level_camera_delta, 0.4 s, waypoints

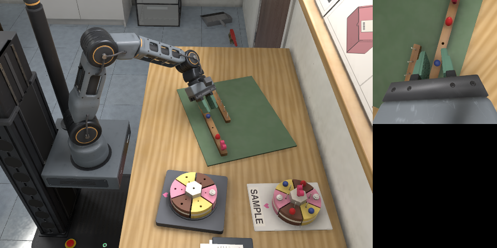R 86 925 983, 45 71 -55, -78 0 -63, 27. Base. Camera 1002, 0 72 70, 100 0 0

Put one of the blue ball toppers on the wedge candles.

R501534501500500499500 B500500500
